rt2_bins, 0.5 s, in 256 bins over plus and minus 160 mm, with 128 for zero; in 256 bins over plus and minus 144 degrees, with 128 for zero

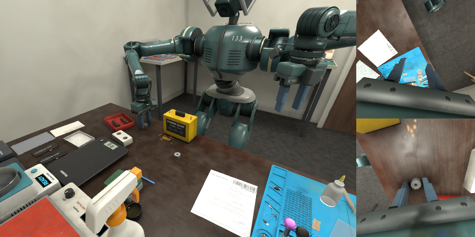R 451 -215 15, 0 0 -100, 100 0 0, 34. L 403 323 231, 0 0 -100, -76 65 0, 50. Base. Camera 950 316 436, -72 -49 -48, -57 82 0

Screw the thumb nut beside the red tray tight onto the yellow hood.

0 128 128 128 128 128 128 231 128 128 128 128 128 128 138 128 128 128
